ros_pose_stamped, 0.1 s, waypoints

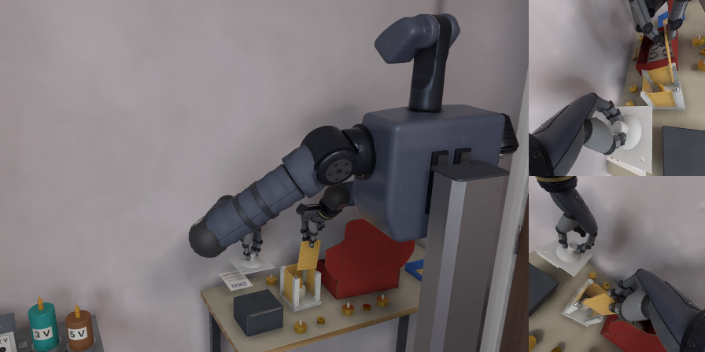R 409 91 1010, 5 -3 -100, 100 8 5, 0, tips 15 41 125, 25 54 125, 5 54 125, -10 43 56, -22 42 51. L 498 255 956, 0 0 -100, -64 77 0, 19, tips 15 -30 124, 23 -63 125, 6 -64 125, -10 -43 56, -22 -42 51. Camera -878 737 1721, 88 -34 -33, -36 -93 0
right_pose: {position: {x: 0.4087, y: 0.0913, z: 1.0103}, orientation: {x: 0.679, y: 0.733, z: 0.008, w: 0.028}}
right_gripper: {position: 0.0000}
right_thumb: {thumb_x: 0.0155, thumb_y: 0.0410, thumb_z: 0.1250}
right_index: {index_x: 0.0247, index_y: 0.0539, index_z: 0.1254}
right_middle: {middle_x: 0.0054, middle_y: 0.0544, middle_z: 0.1251}
right_ring: {ring_x: -0.0100, ring_y: 0.0430, ring_z: 0.0560}
right_little: {little_x: -0.0220, little_y: 0.0422, little_z: 0.0506}
left_pose: {position: {x: 0.4983, y: 0.2547, z: 0.9557}, orientation: {x: -0.340, y: 0.940, z: -0.001, w: 0.000}}
left_gripper: {position: 0.0191}
left_thumb: {thumb_x: 0.0147, thumb_y: -0.0296, thumb_z: 0.1240}
left_index: {index_x: 0.0234, index_y: -0.0635, index_z: 0.1253}
left_middle: {middle_x: 0.0060, middle_y: -0.0639, middle_z: 0.1254}
left_ring: {ring_x: -0.0100, ring_y: -0.0429, ring_z: 0.0562}
left_little: {little_x: -0.0218, little_y: -0.0417, little_z: 0.0511}

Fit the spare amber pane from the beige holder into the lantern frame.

right_pose: {position: {x: 0.4077, y: 0.0912, z: 1.0008}, orientation: {x: 0.682, y: 0.731, z: 0.008, w: 0.028}}
right_thumb: {thumb_x: 0.0176, thumb_y: 0.0546, thumb_z: 0.1199}
right_index: {index_x: 0.0226, index_y: 0.0465, index_z: 0.1226}
right_middle: {middle_x: 0.0057, middle_y: 0.0472, middle_z: 0.1216}
right_ring: {ring_x: -0.0102, ring_y: 0.0429, ring_z: 0.0560}
right_little: {little_x: -0.0215, little_y: 0.0418, little_z: 0.0508}
left_pose: {position: {x: 0.4982, y: 0.2542, z: 0.9564}, orientation: {x: -0.344, y: 0.939, z: -0.001, w: 0.000}}
left_gripper: {position: 0.0045}
left_thumb: {thumb_x: 0.0162, thumb_y: -0.0396, thumb_z: 0.1212}
left_index: {index_x: 0.0225, index_y: -0.0575, index_z: 0.1239}
left_middle: {middle_x: 0.0063, middle_y: -0.0592, middle_z: 0.1230}
left_ring: {ring_x: -0.0101, ring_y: -0.0432, ring_z: 0.0561}
left_little: {little_x: -0.0212, little_y: -0.0408, little_z: 0.0518}
